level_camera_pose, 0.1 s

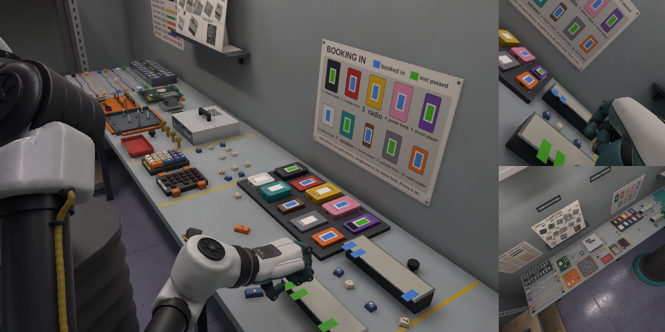R 89 548 545, 44 89 16, 74 -45 50, 23, tips 17 21 107, 17 73 108, 6 43 74, -10 40 66, -21 39 60. Base. Camera 634, 0 49 87, 100 -1 0
R522637386544589516574455550023t500500500i500500500m500500500r500500500l500500500 B500500500

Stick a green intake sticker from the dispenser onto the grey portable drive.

R522638386544589516574455550023r500500499
